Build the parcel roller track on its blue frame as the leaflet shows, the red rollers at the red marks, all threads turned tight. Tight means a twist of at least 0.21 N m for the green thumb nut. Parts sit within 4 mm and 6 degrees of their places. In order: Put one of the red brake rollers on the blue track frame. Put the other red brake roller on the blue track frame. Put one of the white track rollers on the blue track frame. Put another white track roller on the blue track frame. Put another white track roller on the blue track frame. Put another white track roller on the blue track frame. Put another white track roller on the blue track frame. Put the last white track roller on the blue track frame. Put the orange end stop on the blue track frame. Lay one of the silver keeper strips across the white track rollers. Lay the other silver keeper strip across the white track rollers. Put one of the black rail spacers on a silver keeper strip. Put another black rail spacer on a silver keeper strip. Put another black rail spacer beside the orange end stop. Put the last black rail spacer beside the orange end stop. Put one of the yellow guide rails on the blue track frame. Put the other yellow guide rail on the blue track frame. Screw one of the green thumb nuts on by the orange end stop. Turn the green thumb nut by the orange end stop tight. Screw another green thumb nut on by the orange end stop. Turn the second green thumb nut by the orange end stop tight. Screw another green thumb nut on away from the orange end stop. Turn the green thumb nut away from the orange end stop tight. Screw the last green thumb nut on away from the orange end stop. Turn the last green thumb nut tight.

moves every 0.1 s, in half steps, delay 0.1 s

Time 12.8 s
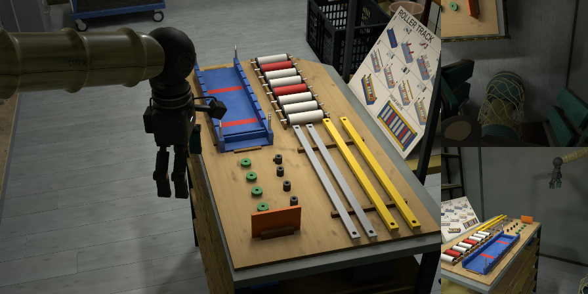C537 R477663441500600499486499401112e390572365

hold
B500500502
B500500507
B500500515
B500500523
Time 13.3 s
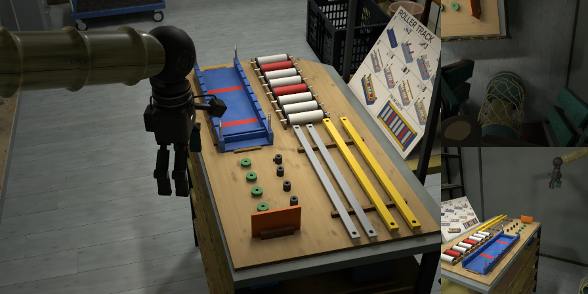C537 R477663444500600499488499401112e392572366

R500500504 B500500530
B500500537
B500500544
R501500502 B500500551
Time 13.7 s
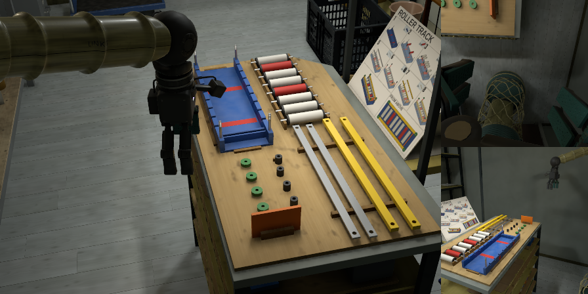C537 R477663459500600499497499400112e398572372

B500500556
R499500503 B500500562
R499500503 B500500567
B500500571
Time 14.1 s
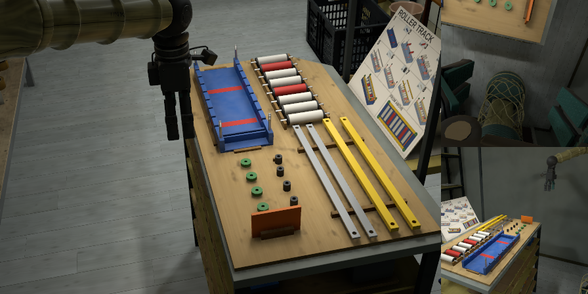C537 R472663491500600499517499402112e413572391

B500500575
B500500578
B500500581
B500500583
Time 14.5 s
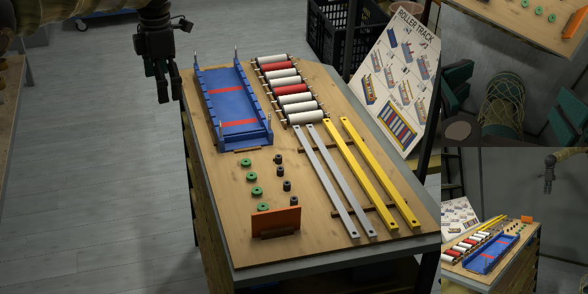C537 R458663525500600499540499408112e424572415

B500500584
B500500584
R498498501 B500500584
B500500583
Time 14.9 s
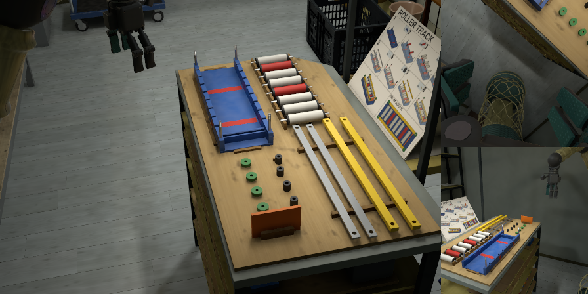C537 R434663558500600499562499421112e429572443

B500500582
B500500579
B500500576
R499500498 B500500573
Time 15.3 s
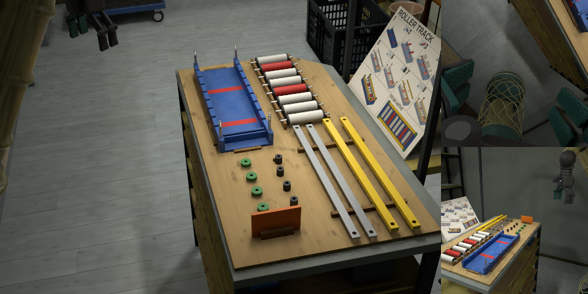C537 R404663583500600499579499438112e427572469

B500500569
B500500564
B500500558
B500500553
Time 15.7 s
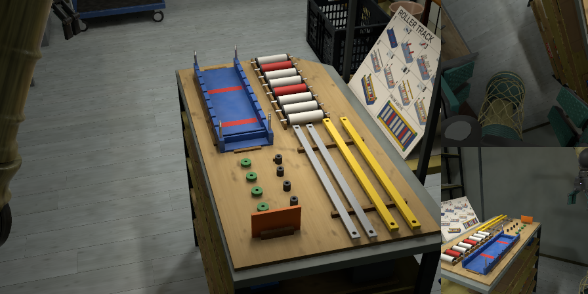C537 R377663597501600499589499455112e421572490

B500500547
R502500499 B500500540
B500500533
B500500526
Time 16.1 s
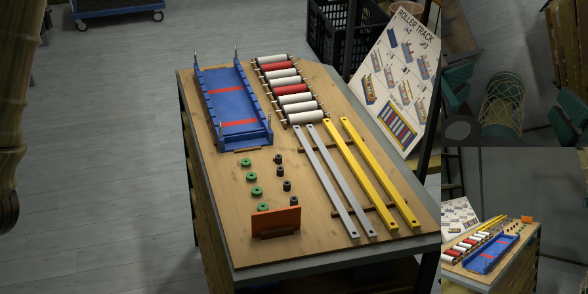C537 R360663603501600499594499465112e416572500

B500500518
B500500511
R502498499 B501500504
B506500500
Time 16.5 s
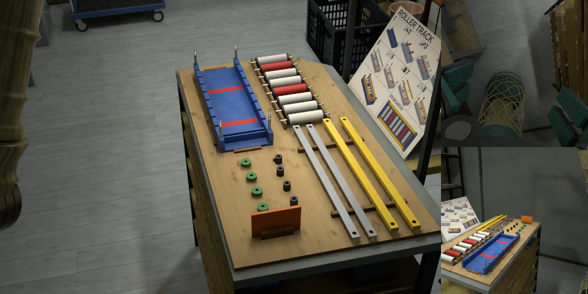C537 R352663605501600499595499470112e413572506

R502500499 B515500499
B525500500
B535500500
B543500500
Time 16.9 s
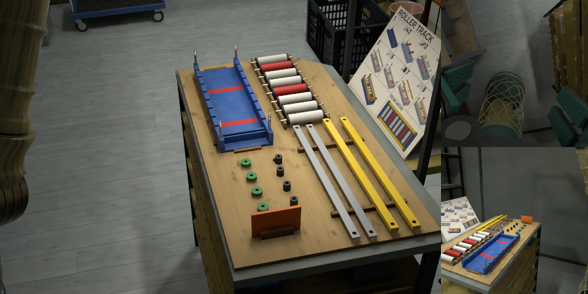C537 R355663612501600500595499470112e415572512

B550500500
B556500501
B562500501
B566500501
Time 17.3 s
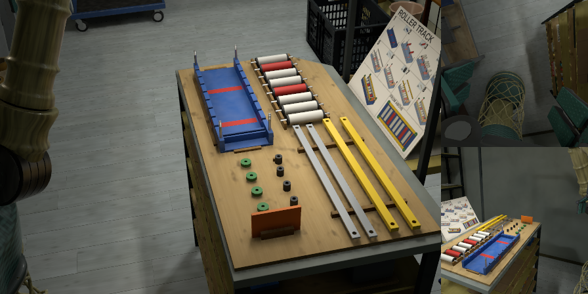C537 R362663633501600500595499470112e421572532

B567500501
B568500501
B568500501
B566500501
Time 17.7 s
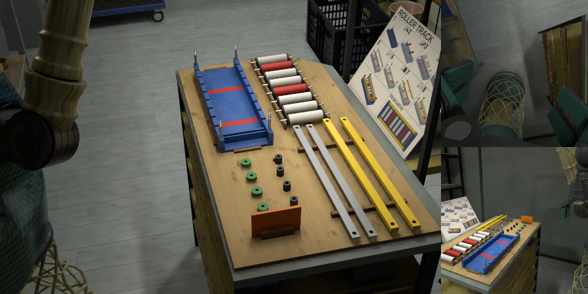C537 R370663661501600500595499470112e430572560

B562500501
B556500501
B549500501
B543500500
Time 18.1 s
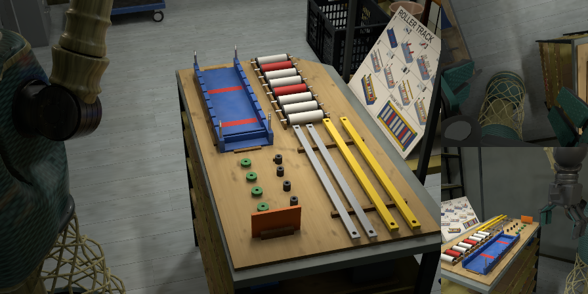C537 R378663689500600499595499470112e439572591

B535500500
B525500500
B515500500
hold
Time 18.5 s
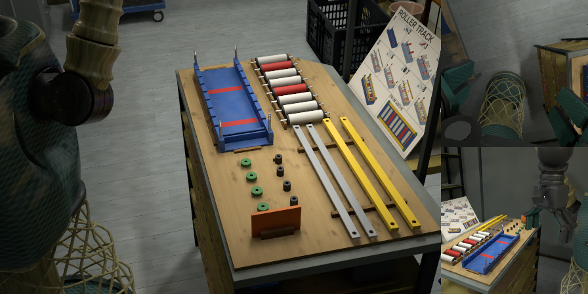C537 R382663700500600499595499470112e443572602

B501500494
B500500483
B500500470
R504500500 B500500459
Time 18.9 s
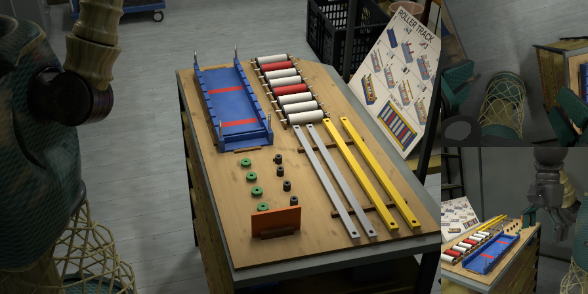C537 R389663699501600499594499466112e445572597

B499500451
R501498497 B499500442
B500500434
R502500499 B500500428
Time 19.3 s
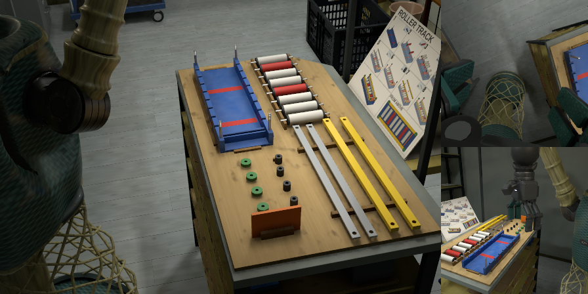C537 R414663689501600499587499450112e453572580

B500500424
B500500421
B500500421
B500500422
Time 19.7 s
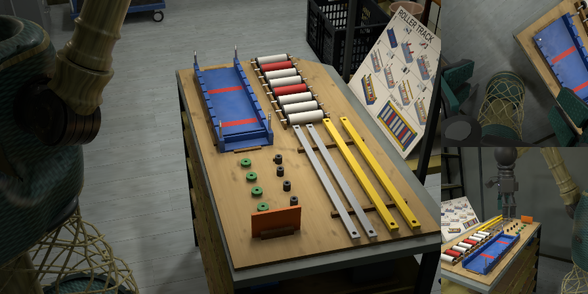C537 R447663669500600499573499432112e459572554

B500500425
B500500430
B500500436
B500500444
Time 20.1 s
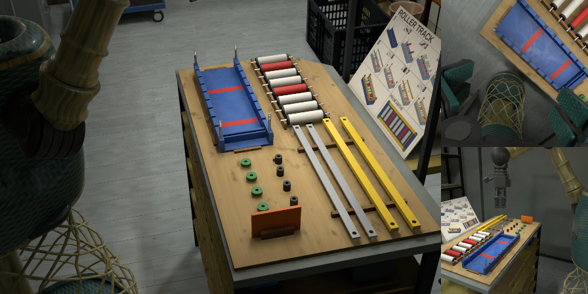C537 R469663648500600499559499419112e459572536

B500500453
B500500462
R497500503 B500500474
B500500486
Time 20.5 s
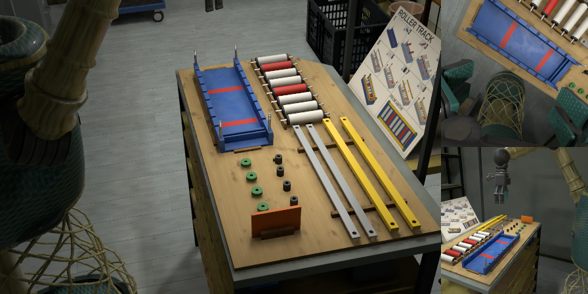C537 R482663630500600499547500412112e456572518

R498500505
hold
hold
hold
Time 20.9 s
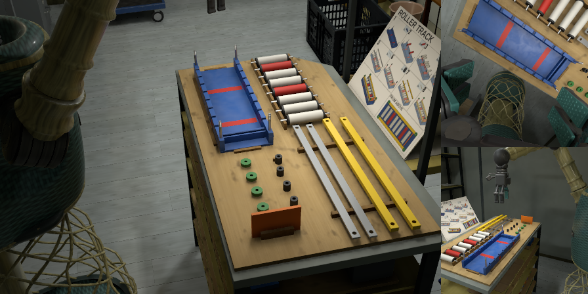C537 R482663630500600499546499411112e456572517

R507506502500500500460
R517516504500502500460
R533530509500504500460
R547542512500506500460
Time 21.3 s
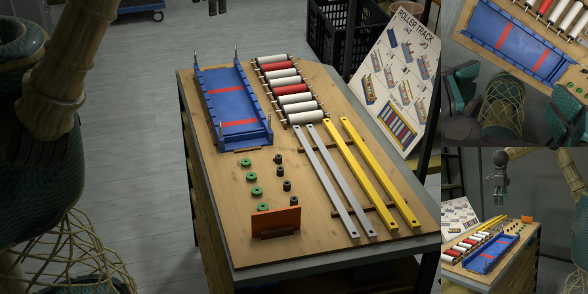C537 R486666631500600499545499411075e458574519

R561556515500508500466
R573566517500510500500e543536535
R578572519500510500500e549542537
R578572519500510500500e545544538
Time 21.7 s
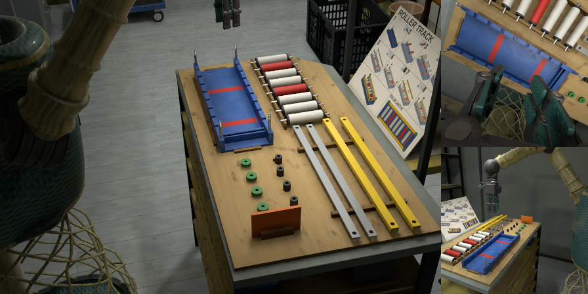C537 R501680634499600499539499408042e466581527

R577572517501510497500e543544539
R576572518501510497500e540546538
R576574518500510500500e541550540
R576576518500510500500e541554540
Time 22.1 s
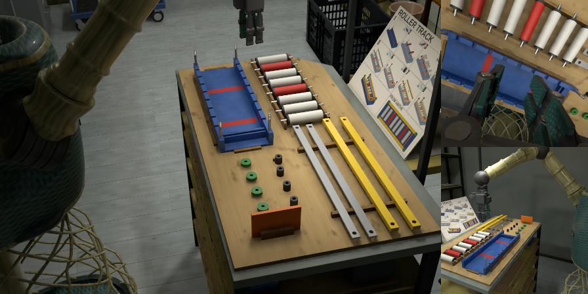C537 R517696638499600499532499405042e476592536

R576576518501508497500e540556538
R573576517501508497500e540560536
R571576518501510497500e538562537
R569576516499510498500
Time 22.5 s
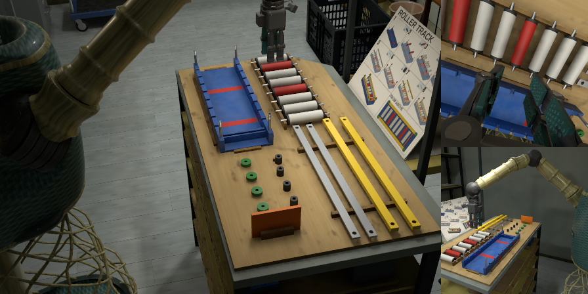C537 R533712642499600499525499403042e485605544

R557570514500508500500
R543560511
R526542507501502497500
R511524502501502497500
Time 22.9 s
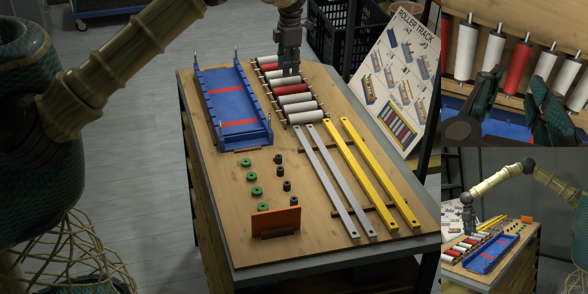C537 R543725644499600498522499402042e489614549

R503510501
hold
hold
hold
hold
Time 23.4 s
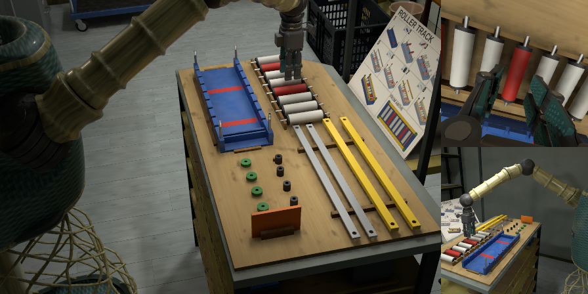C537 R543727644500600499521499402042e490616551

hold
R499500498
hold
hold
R500498500
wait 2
R499508498
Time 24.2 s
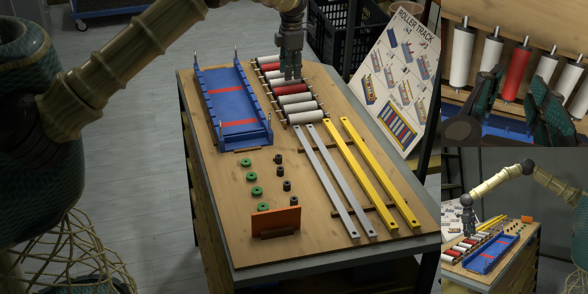C537 R544727644500600499521499402042e490616550

R499520496
R497536497e511518502
R498548501
R500552500
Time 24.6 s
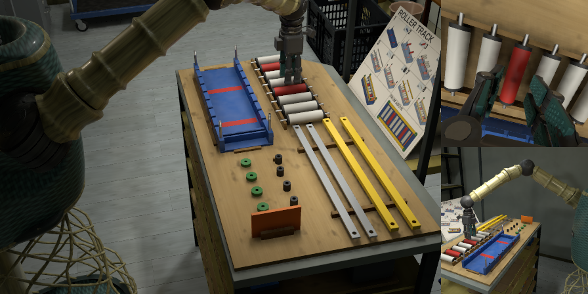C537 R543733643499600499521499402042e492619551

R500550500
R500540500
R500526500
R500512500
